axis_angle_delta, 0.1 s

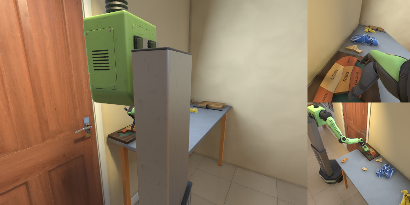R 378 -629 937, 35 -14 -93, -34 -94 2, 67, tips 15 -9 124, 15 101 125, 6 44 65, -10 43 58. Base. Camera -261 425 1420, 41 -88 -23, -91 -42 -2

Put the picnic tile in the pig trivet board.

position: 0.0 0.1 0.9; rotation: -0.65 -0.76 -0.05 0.8; gripper: 6.8; thumb: 0.0 -0.1 0.0; index: 0.0 0.2 0.0; middle: 0.0 0.0 0.6; ring: 0.0 -0.1 0.5
